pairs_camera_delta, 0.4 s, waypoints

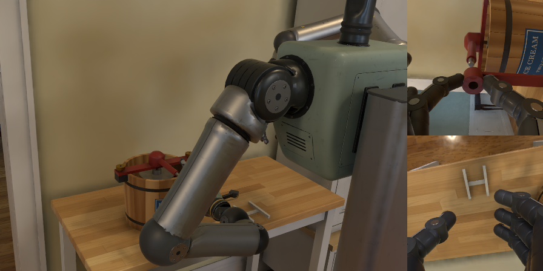R 224 1 1424, -7 93 35, -89 10 -44, 44, tips 0 -32 145, 23 30 147, 0 30 146, -23 29 147. L -44 149 1273, -53 -32 78, -6 94 34, 18, tips 0 17 144, 23 -77 145, 0 -19 146, -23 -78 145. Base. Camera 806, 6 -94 -35

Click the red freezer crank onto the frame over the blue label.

R: position x=+0 y=+0 z=+0 grip=+1 thumb thumb_x=+0 thumb_y=+0 thumb_z=+0 index index_x=+0 index_y=+0 index_z=+0 middle middle_x=+0 middle_y=+0 middle_z=+0 ring ring_x=+0 ring_y=+0 ring_z=+0 | L: position x=-8 y=-11 z=+15 rotation rx=-1.2 ry=+0.5 rz=-1.7 grip=-15 thumb thumb_x=+0 thumb_y=-24 thumb_z=-12 middle middle_x=+0 middle_y=+35 middle_z=-19 | base forward=+0 left=+0 turn_left=+0.0
